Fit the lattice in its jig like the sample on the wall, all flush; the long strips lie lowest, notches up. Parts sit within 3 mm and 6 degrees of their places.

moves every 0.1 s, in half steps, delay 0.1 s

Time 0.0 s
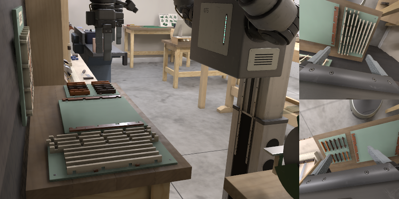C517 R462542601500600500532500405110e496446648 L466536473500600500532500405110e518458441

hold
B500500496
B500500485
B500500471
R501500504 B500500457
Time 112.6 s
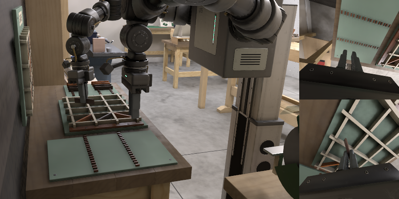C517 R438593537509600496541500591006e458504591 L489574454500600500468500595015e519483406

R496514472
hold
R498502501500500500500
hold
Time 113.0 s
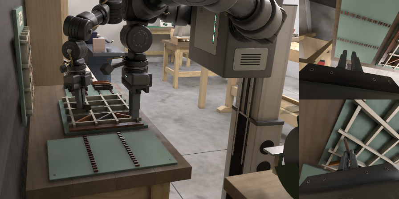C517 R437596530508600495545501590006e459506583 L489574454500600500468500595015e519483406

R500500500
hold
R502506499
R500514500
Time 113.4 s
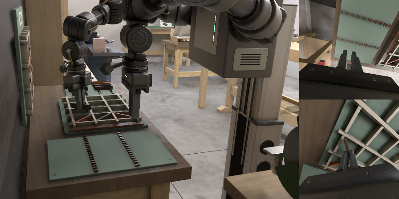C517 R436596530509600495545500590006e459506583 L489574454500600500468500595015e519483406

R500516500
R498514501
R498516501504500505500
R500522500505500509500
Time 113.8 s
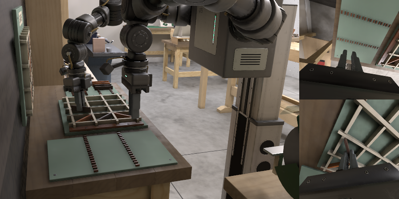C517 R436598530509600495545500590006e459508583 L489574454500600500468500595015e519483406

R502522499506500513500
R500520500506500513500
R500512500
hold
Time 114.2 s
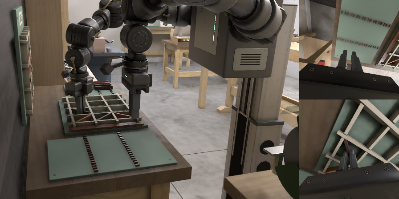C517 R436603530501600499545500590006e460510581 L489574454500600500468500595015e519483406

hold
R500502500500500500512
hold
hold
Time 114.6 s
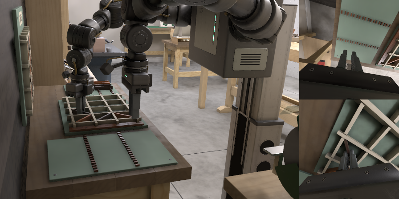C517 R436603530500600500544500590008e460510581 L489574454500600500468500595015e519483406

R501502502
R501496502
R499474504
R497452511
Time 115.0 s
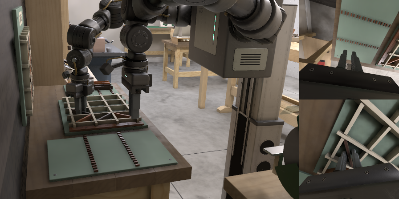C517 R436603530500600500544500590018e460510581 L489574454500600500468500595015e519483406

R488450543500492500500e489456547
R480466579500484500500e488458572
R472484607500478500500e488472593
R470496616500474500500e492486598
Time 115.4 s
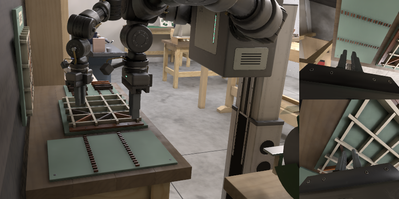C517 R434595540500600500538500592018e458503589 L490574454500600500468500595015e519483406

R471498617500474500500e498486597
R472500615500474500500
R472498615500474500500
R472498615500472500500
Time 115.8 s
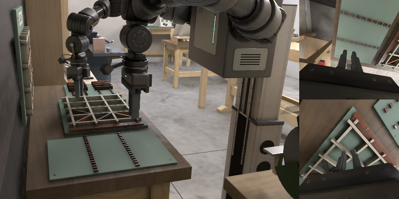C517 R428594564500600500521500598018e458500608 L489574454500600500468500595015e519483406

R470500616500472500500
R468500616500474500500
R470500616502474499500
R472500615502474499500e518486559
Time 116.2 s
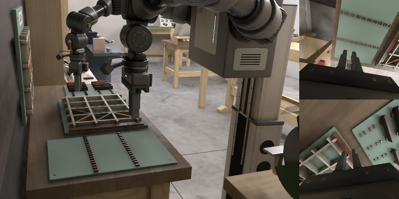C517 R422594587500600499502501600018e460498625 L489574455500600500468500595015e519483406

R471500613500474500500e516498554
R469498614500474500500e519504557
R470500616500474500500e517516551
R470500616500474500500e515520543
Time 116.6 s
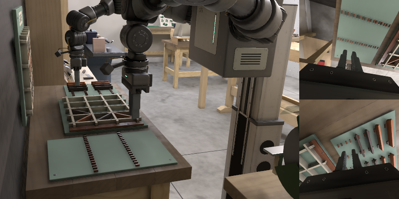C517 R416594609500600500484500599018e463498636 L489574454500600500468500595015e519483406

R473504604500476500500e511512528
R477510589501480502500e507518517
R485516561502488501500e503522510
R491520538e500528506
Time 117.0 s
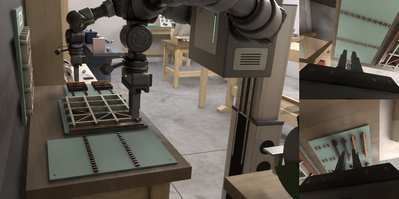C517 R411596629500600499469501595018e466501643 L489574455500600500468500595015e519483406

R495516518e499516498
R500508506500500500500
R500500500
hold
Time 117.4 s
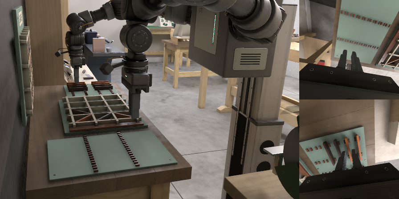C517 R410598633500600500468500595018e466504643 L489574454500600500468500595015e519483406

hold
R500518500
R500534500
R500534500
R499518498
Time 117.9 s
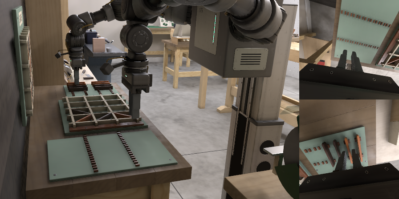C517 R410601633500600500468500595018e466506643 L489574454500600500468500595015e519483406

hold
R502502499
hold
R500500500500500500482
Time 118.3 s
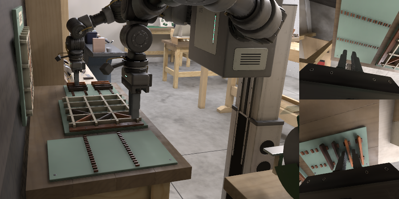C517 R410604633500600500468500595018e465508642 L489574454500600500468500595015e519483406

hold
hold
hold
hold
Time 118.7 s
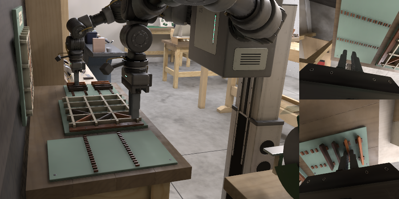C517 R410604633500600500468500595006e465508642 L489574454500600500468500595015e519483406

hold
R500486500
R500460500
R509444481500504500500
R526448448499512498500
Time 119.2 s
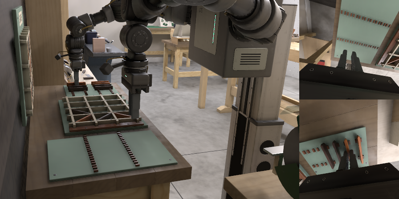C517 R410601633500600500468500595006e466506643 L489574454500600500468500595015e519483406

R542464416501518498500
R549482398501524496500
R549496391499526496500
R551500391499526496500
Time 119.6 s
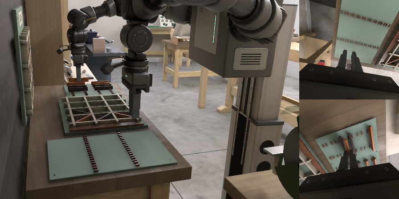C517 R417593618501600500479500598006e466501644 L490574454500600500468500595015e519483406

R551500391499526496500e485496465
R553500390499528496500e482488455
R551500391499528496500e481490445
R551500391499528496500
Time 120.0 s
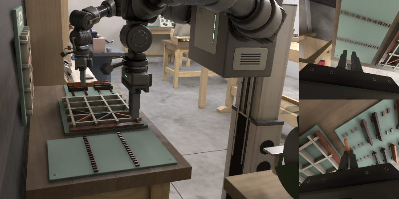C517 R426593597503600499497501600006e464501637 L489574455500600500468500595015e519483406

R551500391498528494500e482502439
R551498391499526496500e482492428
R551500391499526496500e484496425
R551500391499528496500e486508427
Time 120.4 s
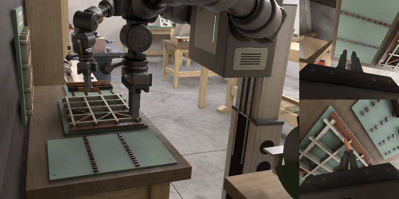C517 R436593575506600498516501599006e460500625 L489574454500600500468500595015e519483406

R551498391499528496500e489512422
R551502391499528496500
R548502396499524496500e495506420
R543504408499522496500e500496418
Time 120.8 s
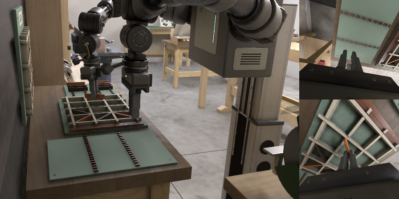C517 R446593553507600497535501594006e457502609 L489574454500600500468500595015e519483406

R534506425499514498500e501496435
R524514449500508500500e503506449
R515516473
R505510490
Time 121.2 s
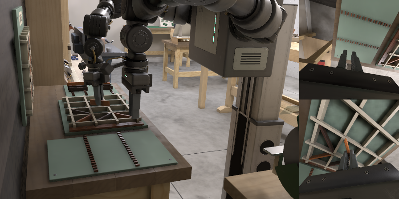C517 R454595537509600496544500590006e458502596 L489574454500600500468500595015e519483406

hold
hold
hold
R500504500
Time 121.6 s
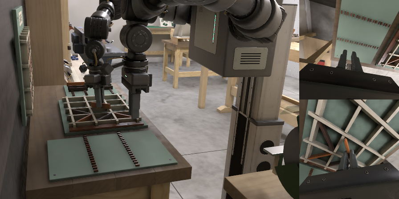C517 R454596536508600496545500589006e458503594 L489574455500600500468500595015e519483406

R500510500499500498500
R499514502
R497514503
R498516501502500506500
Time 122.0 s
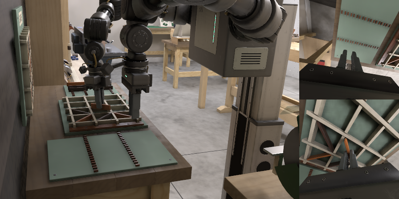C517 R454598536509599496545500589006e458504594 L489574454500600500468500595015e519483406

R502520499503500511500
R502522499506500513500
R500520500505500511500
R500512500504500507500
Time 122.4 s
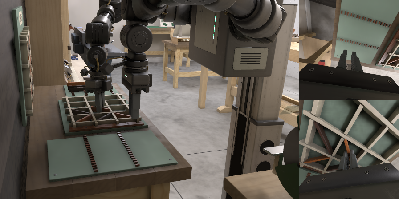C517 R454601536504600498545500589006e458506592 L489574454500600500468500595015e519483406

hold
hold
hold
R500502500500500500512
hold
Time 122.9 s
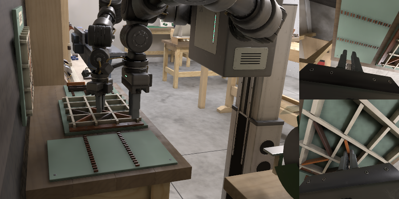C517 R454603536500600500545500589006e458506591 L489574454500600500468500595015e519483406

hold
hold
hold
hold
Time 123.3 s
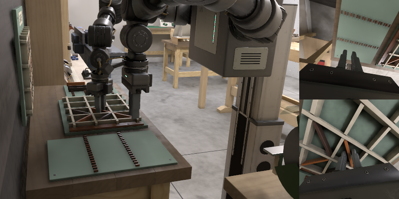C517 R454603536500600500545500589018e458507590 L489574454500600500468500595015e519483406

R501486502
R499462504
R497450526500494500500
R494458562500486500500
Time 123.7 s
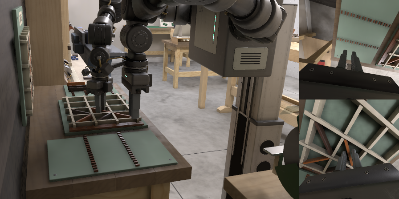C517 R454600536500600500545500589018e458505591 L489574454500600500468500595015e519483406

R491476595500478500500
R488490612500472500500
R489498616500470500500e507486607
R489500616500470500500e513484607
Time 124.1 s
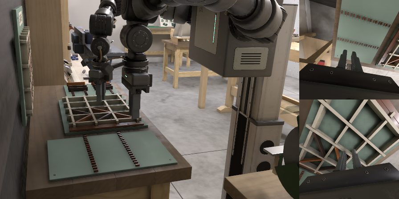C517 R452594552500600500532500595018e457499607 L489574454500600500468500595015e519483406

R490500614500470500500e519488605
R488500614502470499500e524488599
R489500616502470499500
R489500616500470500500
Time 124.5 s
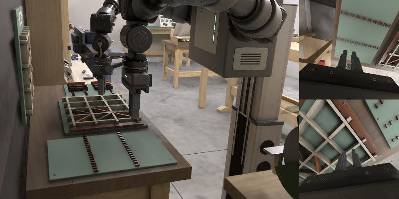C517 R450594575500600499512501599018e461497628 L489574454500600500468500595015e519483406

R489500616500470500500
R489500616502470499500
R488498614502470499500e546492584
R488500614500470500500e549494579
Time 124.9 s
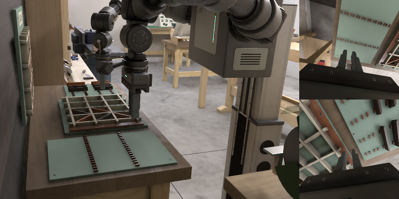C517 R448594598500600500491500600018e469496647 L489574455500600500468500595015e519483406

R489502608500472500500
R490506597500476500500e544514562
R492514578501482502500e535526548
R494520550
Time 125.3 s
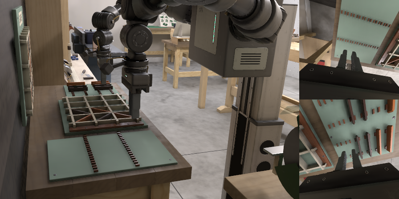C517 R446595619500600499473501596018e478496662 L489574454500600500468500595015e519483406

R498520528
hold
R500502500502500499500
hold
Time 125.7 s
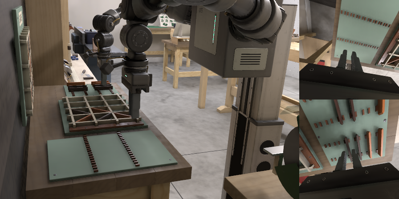C517 R445598627500600500469500595018e481500666 L489574454500600500468500595015e519483406

R500500500
R501504502
R500518500
R500534500
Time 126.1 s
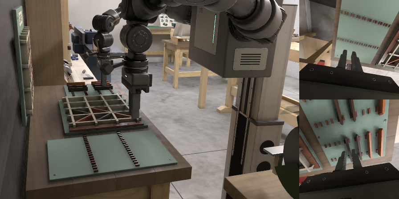C517 R445598626500600500469500595018e481500666 L489574454500600500468500595015e519483406

R499532498
R500520500
hold
hold
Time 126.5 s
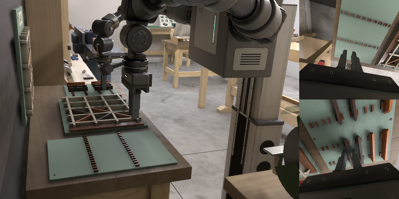C517 R445604626500600500469500595018e480503665 L489574454500600500468500595015e519483406

hold
R500500500500498500482
hold
hold
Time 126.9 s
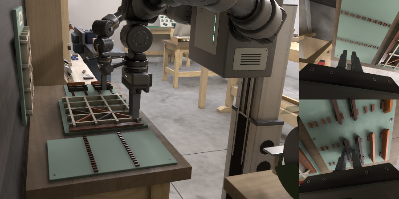C517 R445604627500600500468500595015e480503665 L489574454500600500468500595015e519483406

hold
R502486499
R502462499
R505446482499496498500
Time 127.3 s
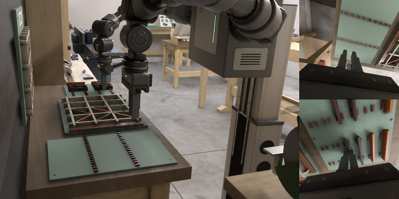C517 R445603627500600500468500595006e480503665 L489574454500600500468500595015e519483406

R517446451499488498500
R526462419501480498500
R533482400503474497500e456480438
R534494392503470497500e448486424
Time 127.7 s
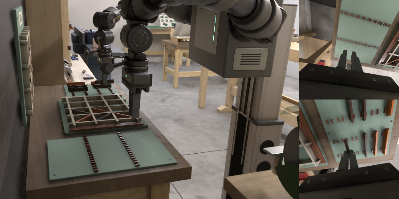C517 R448594618501600500461500592006e478498662 L489574455500600500468500595015e519483406

R536498389503468497500e447490416
R536500391501470498500e451496413
R537502393501470496500e455498405
R536500391501470496500e458496396
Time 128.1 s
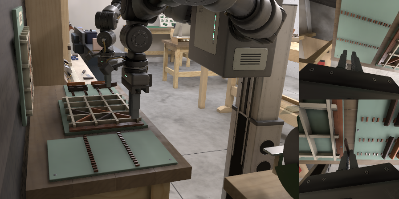C517 R454593597502600503443499582006e468496646 L489574454500600500468500595015e519483406

R536500389501468498500
R536500391501468498500
R534498392501470498500
R535500393503470497500
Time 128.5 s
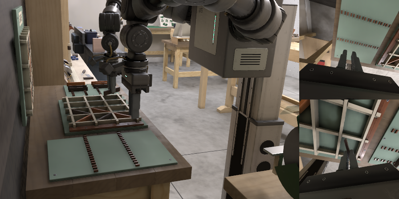C517 R461593575503600505427499568006e460495625 L489574454500600500468500595015e519483406

R535500393503470497500
R534502398501472498500
R531502407499476498500e504500396
R522508429499484498500
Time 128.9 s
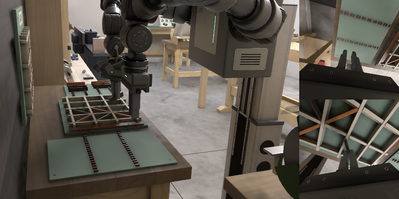C517 R468593554504600508414499551006e458496601 L489574454500600500468500595015e519483406

R515514452500492500500
R509516474
R503508489
hold
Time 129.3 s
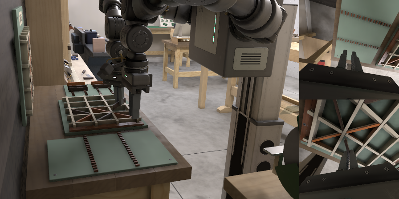C517 R472595543504600509411500545006e459497589 L489574454500600500468500595015e519483406

hold
hold
R501506502
R501512502
R500514500
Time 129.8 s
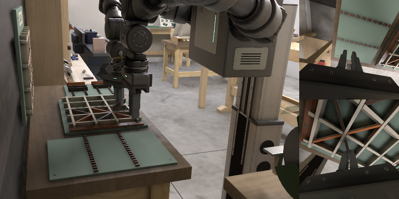C517 R472596542504600508411500545006e459498589 L489574454500600500468500595015e519483406

R499512496
R499516498494500502500
R502520499489500503500
R501522502487500506500
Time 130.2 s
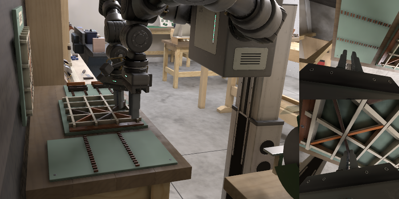C517 R472599542504600507411500545006e458500589 L489574454500600500468500595015e519483406

R501520502489500505500
R501514502493500504500
hold
hold
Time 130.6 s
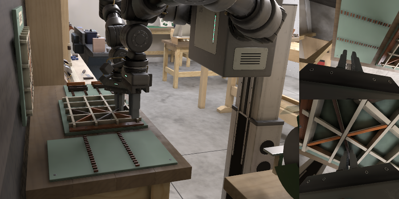C517 R472603542500600500411500545006e458504593 L489574455500600500468500595015e519483406

hold
R500502500
R500502500498500501512
hold
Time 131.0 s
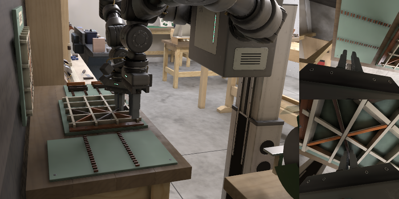C517 R472603542500600500411500545006e458504593 L489574454500600500468500595015e519483406

hold
R500500500
R499486502
R497462505
